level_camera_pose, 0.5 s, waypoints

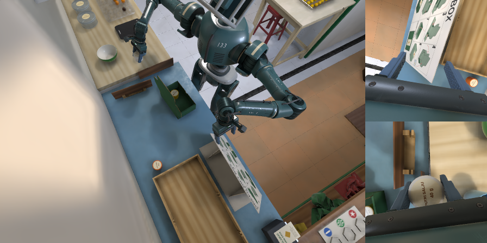R -314 930 843, -33 91 -25, -61 -1 79, 58. L 204 805 246, 19 94 -29, -84 1 -54, 82. Base. Camera 1129, 0 93 37, 100 0 0
R422732461467591475439499579058 L551701311519594471416501446082 B500500500

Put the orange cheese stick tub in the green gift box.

R422732461467591475439499579052 L551701312519594471416501446082 B499500367
